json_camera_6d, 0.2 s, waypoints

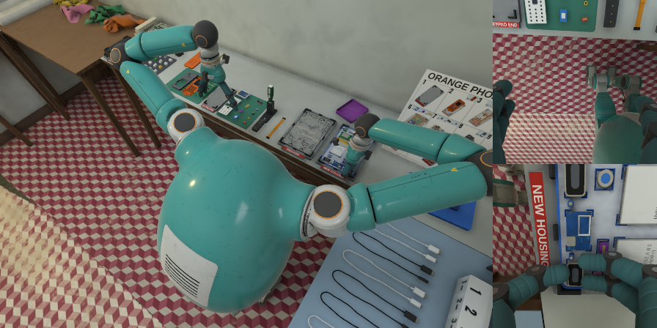R 365 22 955, 6 56 82, 55 -71 45, 9, tips 0 -14 130, 12 11 130, -12 13 130. L -99 -229 928, 7 56 82, 80 46 -38, 126, tips 0 75 145, 12 -74 147, -12 -74 147. Base. Camera 827, -6 -56 -82
{"right": {"position": [0.365, 0.022, 0.955], "rotation": [-0.835, -0.423, 0.352, 0.547, -0.709, 0.446], "gripper": 0.009, "thumb": [0.000, -0.014, 0.130], "index": [0.012, 0.011, 0.130], "middle": [-0.012, 0.013, 0.130]}, "left": {"position": [-0.099, -0.229, 0.928], "rotation": [0.593, -0.685, 0.423, 0.802, 0.461, -0.380], "gripper": 0.126, "thumb": [0.000, 0.075, 0.145], "index": [0.012, -0.074, 0.147], "middle": [-0.012, -0.074, 0.147]}, "base": [0.000, 0.000, 0.000]}

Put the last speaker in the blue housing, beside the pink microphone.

{"right": {"position": [0.365, 0.022, 0.956], "rotation": [-0.835, -0.423, 0.351, 0.547, -0.708, 0.446], "gripper": 0.009, "thumb": [0.000, -0.015, 0.130], "index": [0.012, 0.011, 0.129], "middle": [-0.012, 0.014, 0.130]}, "left": {"position": [-0.099, -0.229, 0.928], "rotation": [0.593, -0.685, 0.423, 0.802, 0.461, -0.380], "gripper": 0.126, "thumb": [0.000, 0.075, 0.145], "index": [0.012, -0.074, 0.147], "middle": [-0.012, -0.074, 0.147]}, "base": [0.000, 0.000, 0.000]}
